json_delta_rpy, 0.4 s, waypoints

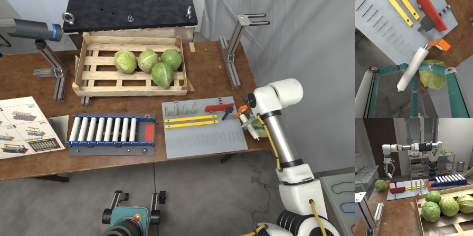R 527 -613 153, 4 -8 -100, 45 -89 9, 26, tips 0 -23 199, 14 11 198, -14 11 198. Base. Camera 227 -263 868, 41 -2 -91, 3 -100 3

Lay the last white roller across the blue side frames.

{"arm": {"position": {"x": -0.5, "y": 69.1, "z": 101.3}, "rotation": {"roll": -1.1, "pitch": -0.7, "yaw": 28.1}, "grip": 0.07, "thumb": {"thumb_x": 0.0, "thumb_y": 7.6, "thumb_z": -1.9}, "index": {"index_x": -3.2, "index_y": -4.4, "index_z": -1.5}, "middle": {"middle_x": 2.9, "middle_y": -4.2, "middle_z": -1.5}}}
